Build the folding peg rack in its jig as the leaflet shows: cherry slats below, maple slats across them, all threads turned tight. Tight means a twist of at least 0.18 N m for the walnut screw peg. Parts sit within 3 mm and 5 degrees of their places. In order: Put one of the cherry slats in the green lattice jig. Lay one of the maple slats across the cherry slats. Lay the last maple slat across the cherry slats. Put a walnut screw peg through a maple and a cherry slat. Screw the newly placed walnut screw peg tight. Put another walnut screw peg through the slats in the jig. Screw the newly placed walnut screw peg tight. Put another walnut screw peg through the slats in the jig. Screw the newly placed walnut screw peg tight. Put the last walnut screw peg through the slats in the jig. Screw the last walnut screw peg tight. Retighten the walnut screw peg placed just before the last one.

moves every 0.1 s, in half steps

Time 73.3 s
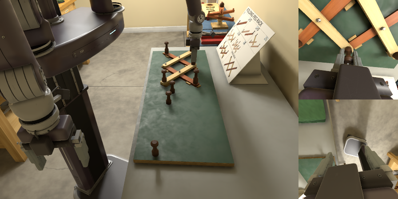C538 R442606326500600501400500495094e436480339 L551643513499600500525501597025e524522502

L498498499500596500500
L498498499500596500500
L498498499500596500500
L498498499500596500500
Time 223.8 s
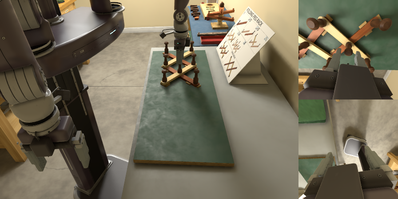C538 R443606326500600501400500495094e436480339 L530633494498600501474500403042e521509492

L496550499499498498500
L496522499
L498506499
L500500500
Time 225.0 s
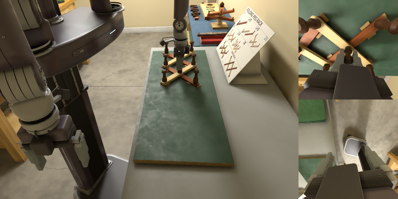C538 R442606326500600501400500495094e436480339 L530643494499600500473500404025e521516492

L498498499500514500490
L498498499500518500490
L498498499500520500500
L498498499500524500500
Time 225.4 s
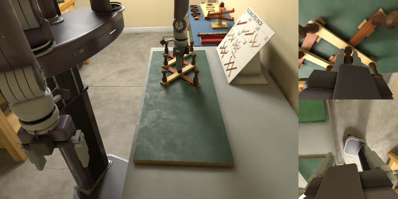C538 R442606326500600501400500495094e436480339 L530643494499600500461500408025e521516492

L498498499500524500500
L498498499500524500500
L498498499500520500500
L498498499500514500500
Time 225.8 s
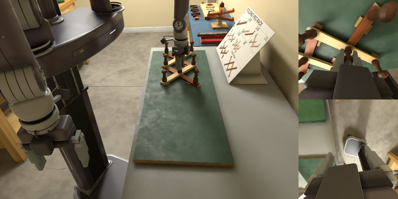C538 R442606326500600501400500495094e436480339 L530643494499600500449500414025e522516492

L498498499498510499500
L498498499498510499500
L498498499500510500500
L498498501500510500500
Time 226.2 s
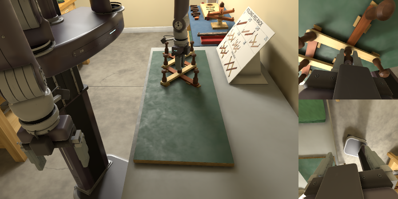C538 R442606326500600501400500495094e436480339 L530643494499600500444499417025e522515492

L498498501500510500500
L498498499500510500500
L498498499501512498500
L498498499501512498500
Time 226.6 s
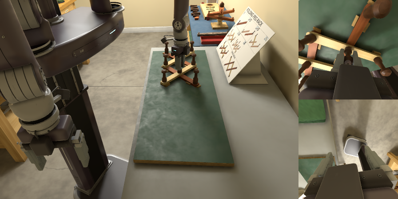C538 R442606326500600501400500495094e436480339 L530643494499600500440500420025e521516492

L498498501500510500500
L498498501500510500500
hold
hold
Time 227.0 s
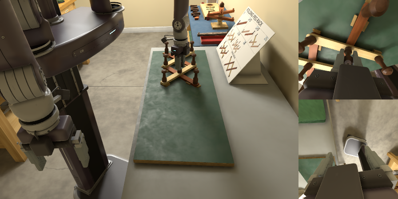C538 R442606326500600501400500495094e436480339 L530643494500600500436500423025e521516492

hold
hold
L498498499500502500521
hold
hold
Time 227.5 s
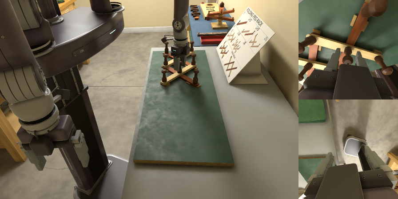C538 R442606326500600501400500495094e436480339 L530643493500600500435500424046e521515492

hold
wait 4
L497498503
hold
hold
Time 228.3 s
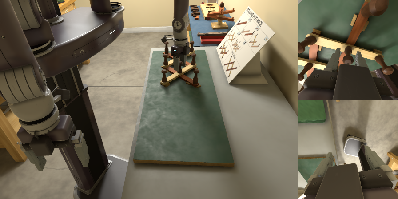C538 R442606326500600501400500495094e436480339 L530643494499600500435500424046e521515492

hold
L496484499
L497464497
L498434493
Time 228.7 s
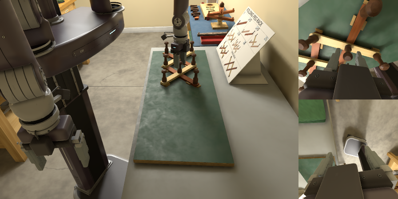C538 R442606326500600501400500495094e436480339 L530637493500600500435500424046e521512492

L499412483500498500500
L499412452500496500500
L498426427499494502500
L496452439499494502500
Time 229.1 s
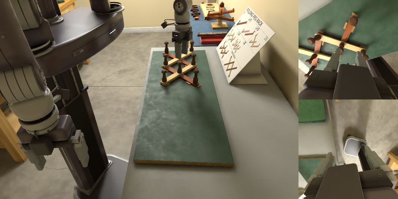C538 R442606326500600501400500495094e436480339 L530621484500600501437500422046e521494483

L496474463
L496484476498498499500
L495484480
L495482480498498499500
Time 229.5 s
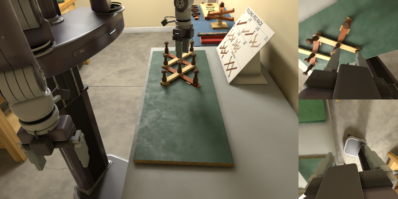C538 R442606326500600501400500495094e436480339 L530616477500600501439500421046e521489477

L496484478
L498484477500498500500
L497482474
L497480474498498501500
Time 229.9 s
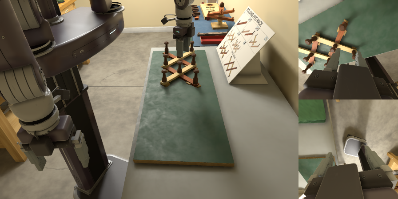C538 R442606326500600501400500495094e436480339 L530611471500600501440501420046e519485472

Re499500502 L497484482e491490487
hold
hold
hold
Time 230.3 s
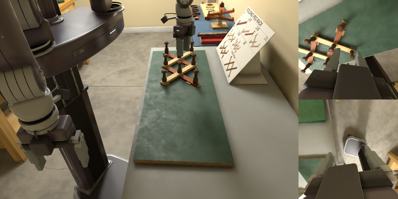C538 R442606326500600501400500495094e436480340 L530610470500600500441500420046e518483471

hold
hold
hold
hold
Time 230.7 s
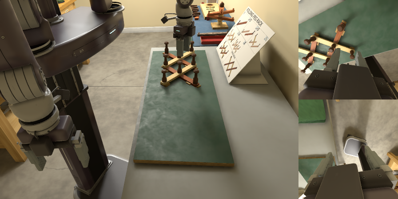C538 R442606326500600501400500495094e436480340 L530610470500600500441500420046e519483471

hold
hold
hold
hold
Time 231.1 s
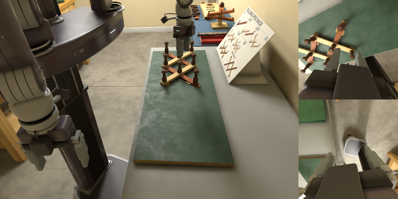C538 R442606326500600501400500495094e436480340 L530610470500600500441500420046e519483471

hold
hold
hold
hold
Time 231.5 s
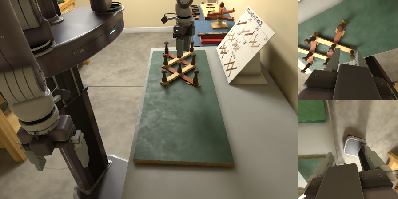C538 R442606326500600501400500495094e436480340 L530610470500600500441500420046e519483471

done
